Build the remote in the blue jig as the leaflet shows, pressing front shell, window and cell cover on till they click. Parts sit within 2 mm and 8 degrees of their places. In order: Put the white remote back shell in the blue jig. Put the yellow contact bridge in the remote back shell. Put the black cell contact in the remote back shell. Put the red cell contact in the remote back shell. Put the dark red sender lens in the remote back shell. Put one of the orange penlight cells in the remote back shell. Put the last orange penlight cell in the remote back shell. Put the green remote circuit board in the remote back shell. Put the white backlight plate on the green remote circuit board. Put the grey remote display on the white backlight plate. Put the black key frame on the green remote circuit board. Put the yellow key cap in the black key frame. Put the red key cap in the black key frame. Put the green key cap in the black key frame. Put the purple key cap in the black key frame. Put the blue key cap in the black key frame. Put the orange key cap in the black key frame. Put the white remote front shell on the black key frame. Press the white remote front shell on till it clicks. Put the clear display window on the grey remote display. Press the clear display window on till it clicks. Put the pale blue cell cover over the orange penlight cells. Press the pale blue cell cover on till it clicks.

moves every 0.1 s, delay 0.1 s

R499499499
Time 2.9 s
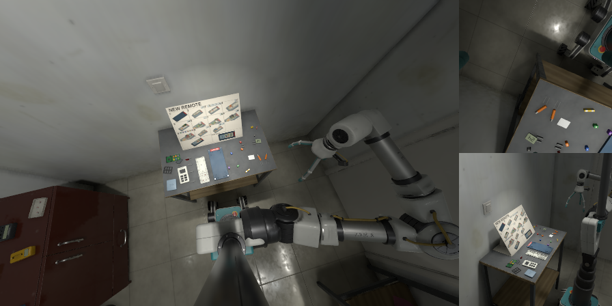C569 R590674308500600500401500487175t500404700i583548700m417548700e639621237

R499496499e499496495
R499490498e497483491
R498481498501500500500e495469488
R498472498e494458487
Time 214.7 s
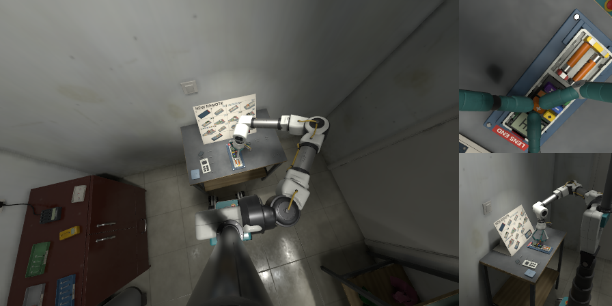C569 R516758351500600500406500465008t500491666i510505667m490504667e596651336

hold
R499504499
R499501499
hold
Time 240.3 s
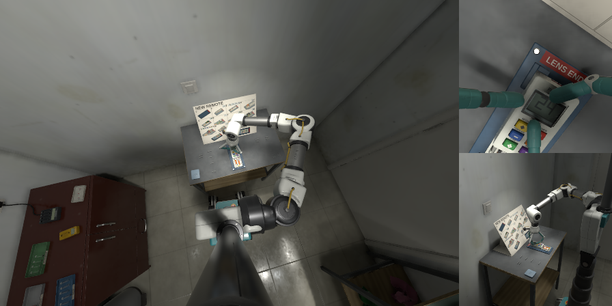C569 R506764360500600501596500527031t500480666i521511667m481509667e585656341

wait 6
R500498499t500497501i498500499m502501499
R500496499t500494502i501502500m497503500
R499495499t500492501i503503500m495505500
R499492499i504503500m495504500
R499490499i502502500
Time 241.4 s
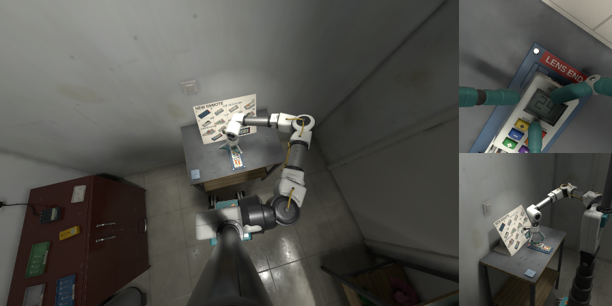C569 R506764360500600501596500527039t500474667i522513667m478512667e585656341

R499489499
R499490499
R499493499
hold
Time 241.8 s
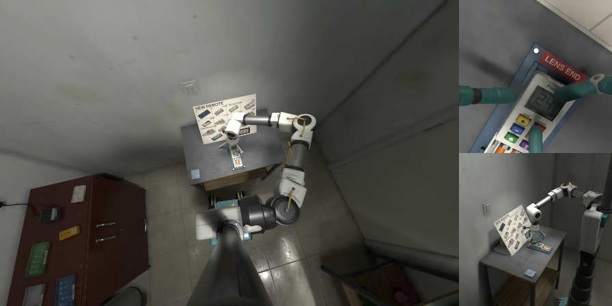C569 R505761360500600501596500527044t500471667i525515667m475515667e586654341

hold
hold
R500492499t500497504i503501504m497501504
R501485499t500491519i508504519m492504519
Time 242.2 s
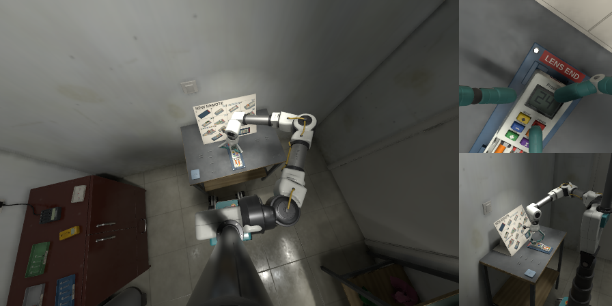C569 R506760360500600501596500527045t500471667i525515668m475515667e586654341

R506479501t500490530i507504529m493504529
R513478502t500495523
R522483505499501499500t500496511i503502511m497502512
R529490507499502499500
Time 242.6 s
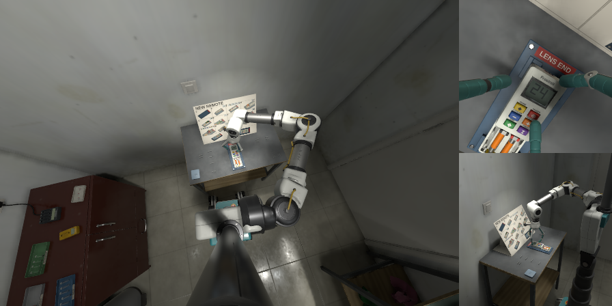C569 R508754361500600501596500527066t500460698i534520697m466520697e589651340

R530496508499502500500
R527501507499502500500
R518505504
R509507501
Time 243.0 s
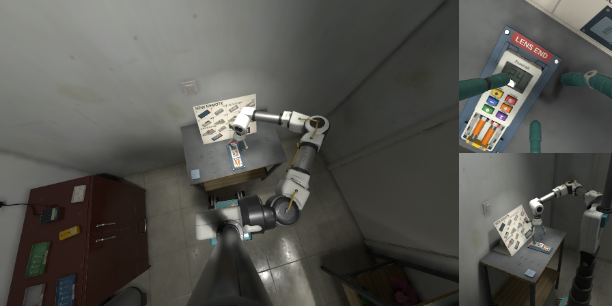C569 R517753363500600500597500525072t500458699i537521699m463521700e596651336

R503508500
R500508500
R499510499
R499511499e498504501
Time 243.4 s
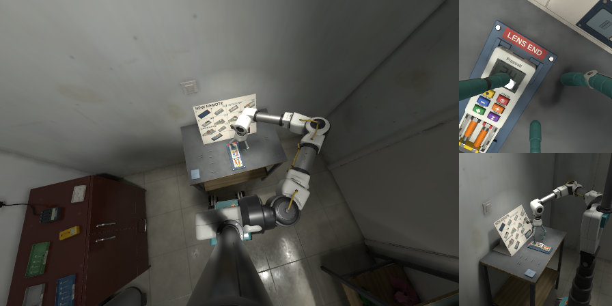C569 R519756364500600500597500525072t500458699i537521699m463521700e597653336

R499512498
R500514499
R501516499
R502516499t500496502
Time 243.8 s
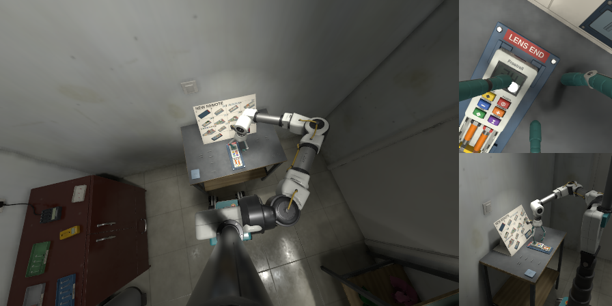C569 R518758365498600500597502525070t500461698i537521699m463521700e597653337

R502516499
Rt500494503
hold
R502514499t500493504
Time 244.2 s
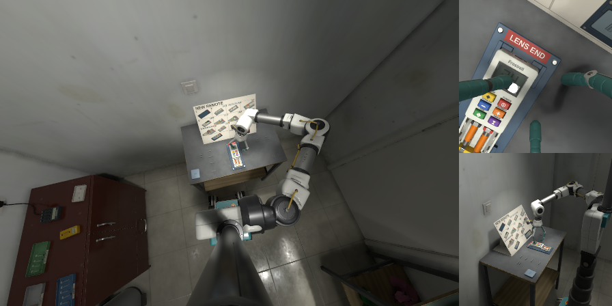C569 R518758366496600499597505525070t500461698i537521699m463521700e598654337

R502509499t500492504
R502504499
R501498498t500491503
R500491498
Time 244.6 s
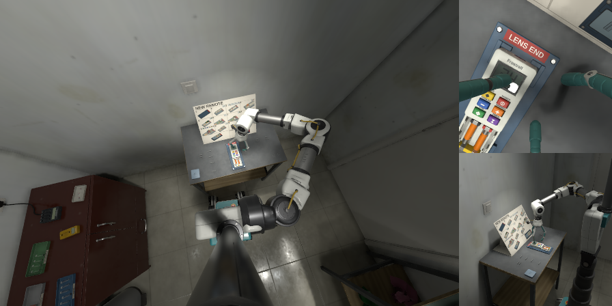C569 R518758365496600499597504525071t500459700i537521699m463521700e598654336

R499487498
R498484497
R498486498t500503499
Rt500505498
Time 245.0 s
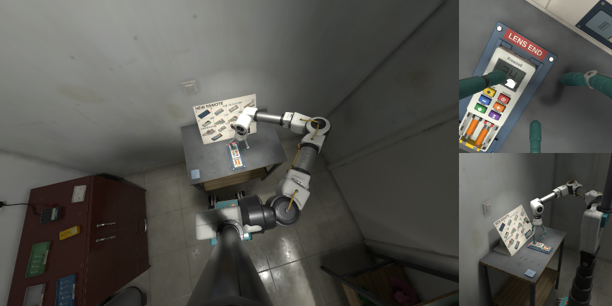C569 R519754364500600500597501525075t500453702i537521699m463521700e597651335

Rt500505498
hold
hold
R492499494501496500500t500497500i503501501m498501500
R483499488501491500500
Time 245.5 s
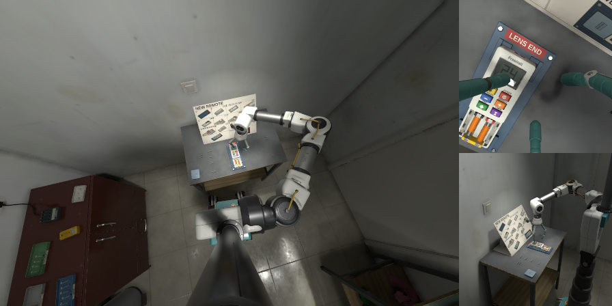C569 R519753364500600500597500525072t500458700i537521699m463521700e597651335

R466499477500481500500i502501500e478498512
R451499468500473500500m499501500
R438499460500466500500
R432499456500463500500
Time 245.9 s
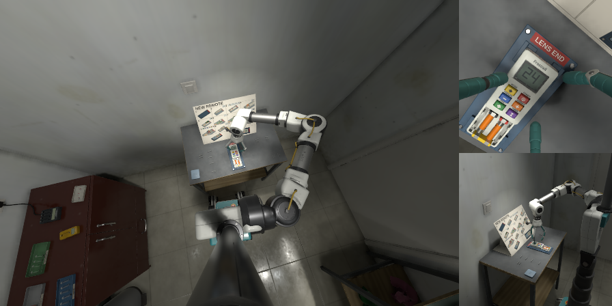C569 R510753359500600500591500540077t500455700i539522700m461522700e591650339

R430499454500461500500
R429498453500460500500e434503518
R429498453500460500500e430503515
R429499453500460500500e427504511
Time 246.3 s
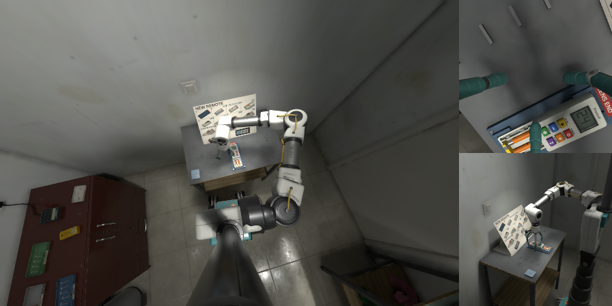C569 R489753345500600500567500574077t500455700i539522699m461523700e572651346

R429500453500460500500e427505507
R430499454500461500500e426505502
R433498455500462501500
R437498458500465501500
